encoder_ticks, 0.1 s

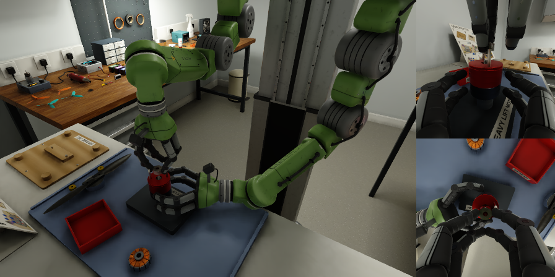R joints -6 -32 87 50 131 133 -150, 452 -157 149, 0 0 -100, 29 -96 0, 18, tips 18 -17 146, 18 17 147, -18 5 142, -18 -7 142. L joints -27 2 -11 76 133 -45 -26, 466 -146 76, 51 -86 0, -86 -51 0, 68, tips 19 42 147, 18 -42 147, -18 -42 147, -18 42 147. Torso joints 829. Base. Camera 784 212 549, -69 -46 -56, -56 83 0
1978,1681,3040,2621,3541,3561,347,18,18,-17,146,18,17,147,-18,5,142,-18,-7,142,1744,2074,1923,2918,3556,1538,1755,68,19,42,147,18,-42,147,-18,-42,147,-18,42,147,829,0,0,2048

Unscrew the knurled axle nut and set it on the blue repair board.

1977,1690,3037,2644,3504,3615,309,4,18,0,140,19,-7,136,-18,-5,137,-18,3,137,1745,2071,1926,2927,3546,1542,1765,53,19,41,147,18,-40,147,-18,-40,147,-18,40,147,831,0,0,2048
